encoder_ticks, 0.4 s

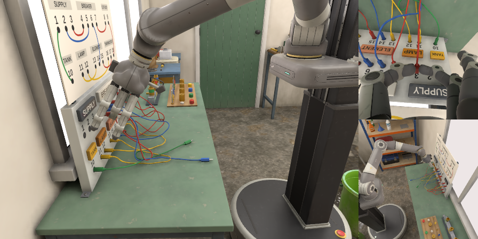R joints -60 63 -61 83 -110 -44 94, 781 247 204, 51 -6 -86, 6 100 -3, 6, tips 0 -18 158, 30 94 176, 0 11 161, -30 94 177. Torso joints 818. Camera 623 925 479, -5 -91 -41, -100 8 -4
1364,2760,1353,2988,794,1550,3119,6,0,-18,158,30,94,176,0,11,161,-30,94,177,818

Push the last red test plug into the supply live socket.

1397,2795,1373,2950,808,1564,3110,0,0,-5,150,30,91,178,0,-8,148,-30,91,178,818
